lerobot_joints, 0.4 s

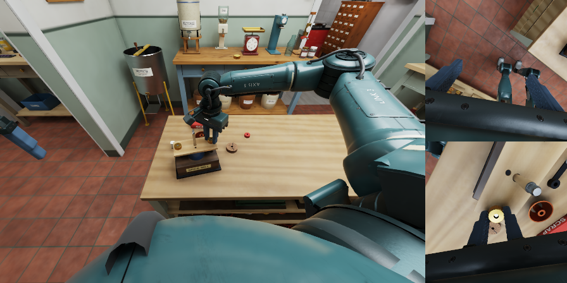R joints 98 41 -104 102 -86 80 -63, 463 -175 147, 0 0 -100, 85 53 0, 25. L joints 121 60 -104 106 -72 98 -135, 421 292 300, 0 0 -100, 0 -100 0, 110. Torso joints 399. Base. Head -23 46. Camera 104 -31 528, 64 -27 -72, -39 -92 0
{"right_j1.pos": 98.1, "right_j2.pos": 41.5, "right_j3.pos": -103.9, "right_j4.pos": 101.7, "right_j5.pos": -85.9, "right_j6.pos": 80.3, "right_j7.pos": -63.0, "right_grip.pos": 23, "left_j1.pos": 121.3, "left_j2.pos": 60.2, "left_j3.pos": -104.5, "left_j4.pos": 106.0, "left_j5.pos": -71.8, "left_j6.pos": 98.3, "left_j7.pos": -134.8, "left_grip.pos": 100, "t1.pos": 399.0, "forward.pos": 0.0, "left.pos": 0.0, "turn_left.pos": 0.0, "pan.pos": -22.8, "tilt.pos": 45.8}

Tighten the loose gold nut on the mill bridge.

{"right_j1.pos": 99.9, "right_j2.pos": 41.5, "right_j3.pos": -105.9, "right_j4.pos": 102.0, "right_j5.pos": -84.8, "right_j6.pos": 79.2, "right_j7.pos": -11.2, "right_grip.pos": 0, "left_j1.pos": 121.6, "left_j2.pos": 60.1, "left_j3.pos": -104.3, "left_j4.pos": 105.9, "left_j5.pos": -71.5, "left_j6.pos": 98.6, "left_j7.pos": -134.7, "left_grip.pos": 100, "t1.pos": 396.6, "forward.pos": -0.1, "left.pos": 0.0, "turn_left.pos": 0.0, "pan.pos": -22.7, "tilt.pos": 45.7}
